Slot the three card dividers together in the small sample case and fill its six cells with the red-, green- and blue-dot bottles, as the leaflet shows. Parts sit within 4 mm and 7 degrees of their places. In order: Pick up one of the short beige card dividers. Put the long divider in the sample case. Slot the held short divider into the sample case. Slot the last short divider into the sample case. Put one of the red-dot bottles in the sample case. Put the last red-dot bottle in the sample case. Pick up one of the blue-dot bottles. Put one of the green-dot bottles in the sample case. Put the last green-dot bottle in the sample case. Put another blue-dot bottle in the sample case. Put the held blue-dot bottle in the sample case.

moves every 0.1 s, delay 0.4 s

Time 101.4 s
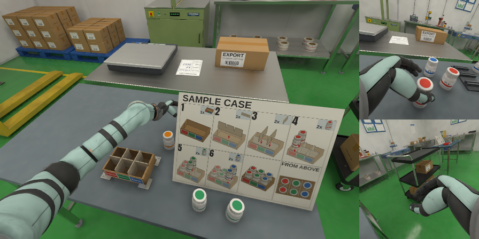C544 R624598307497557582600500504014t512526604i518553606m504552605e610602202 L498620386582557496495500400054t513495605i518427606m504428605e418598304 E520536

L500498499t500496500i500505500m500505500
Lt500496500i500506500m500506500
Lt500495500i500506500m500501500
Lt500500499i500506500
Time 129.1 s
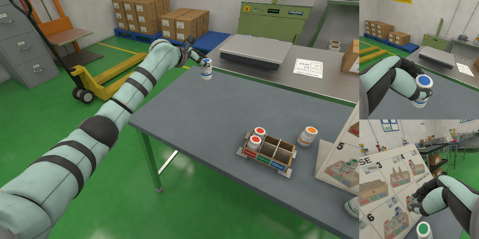C544 R640598283516557580598500480014t512526604i518553606m504552605e606601183 L519575408583555511513500401033t513485604i519440606m503439605e445576322 E520536

E422500
E396500
E387500
E397500
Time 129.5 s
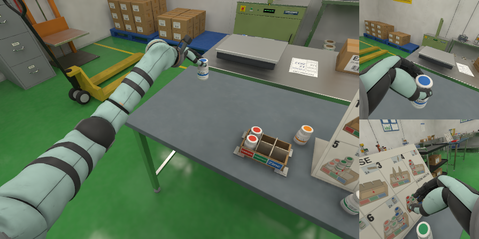C544 R639598285515557581598500482014t512526604i518553606m504552605e607601185 L516575408583555513515500401033t513486604i517440605m503440605e444576321 E519536

E426500
hold
hold
hold
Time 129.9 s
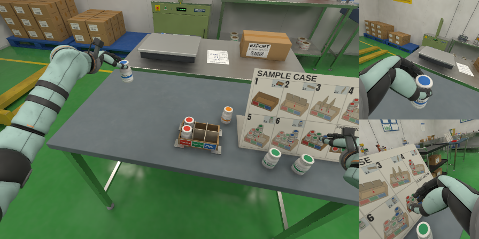C544 R601598340479557579597500526014t512526604i518553606m504552605e616601236 L438575398569555547556500417033t513486604i517440605m503440605e410576288 E493536

Lt500477495
hold
hold
hold
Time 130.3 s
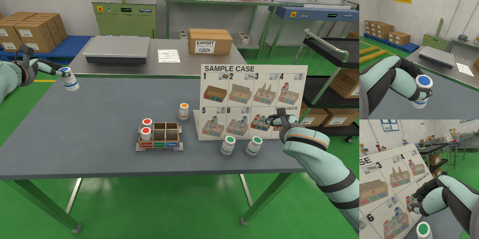C544 R578598357464557574590500544014t512526604i518553606m504552605e612601258 L407576384559555559571500429033t513486604i517440605m503440605e400576270 E482536

R501505490499500500500t500494500i500505499m500506500
R503513480499500499500t500489500i500511499m500511500
R503520476499500499500t500484500i500516500m500515500
R502526478498500499500t500483500i500516500m500516500e501503475
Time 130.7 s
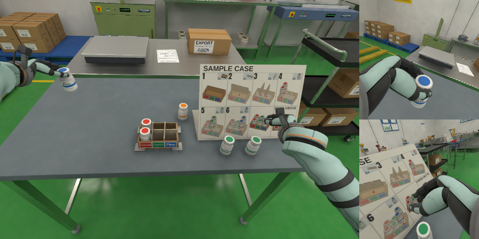C544 R578598358464557574590500544014t512526604i518553606m504552605e612601258 L406576383559555560571500430033t512486605i517441605m503440605e400576270 E482536

R499524487498500499500i500511500e499502486
R498518497e496504497
R498509501e497502502
R499502500
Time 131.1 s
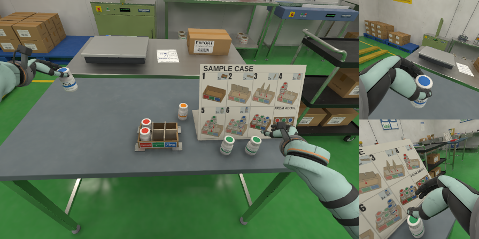C544 R579604351464559573590500544033t512517604i518563605m504562605e613602250 L406575383559555560571500430033t512486605i517441605m503440605e400576270 E482536

hold
hold
R498506504499500500500
R497514509
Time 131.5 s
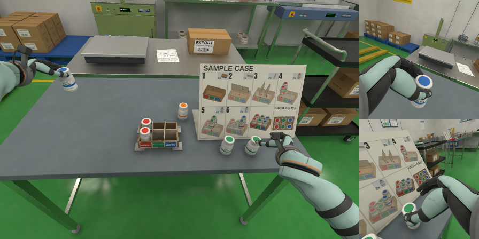C544 R578612348465560572590500544056t512505604i518573605m504573605e612603246 L406575383559555560571500430033t512486605i517441605m503440605e400576270 E482536

R496515509
R496514508t500504500i500496500m500497500
R496513506500501499500t500506500i500494500m500495500
R497510505m500495500e496503506
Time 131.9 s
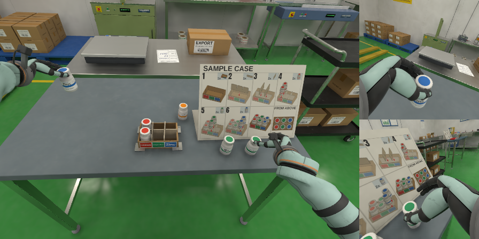C544 R578615350465561571590501544056t512505604i518573605m504573605e612604247 L406575383559555560571500430033t512486605i517441605m503440605e400576270 E482536

R498505502500500500500t500505500i500495500m500495500
Rt500505500i500495500m500495500
Ri500495500m500495500
Rt500504500i500495500m500495500
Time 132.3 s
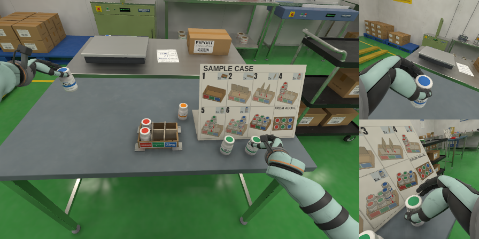C544 R576622354466561571590500543049t512508604i518569605m504570605e608607249 L406575383559555560571500430033t512486605i517441605m503440605e400576270 E482536

Rt500504500i500495500m500495500
Rt500499500i500498500m500499500
Rt501508499i500496499m500498499
Rt501517497i500492498m500496498
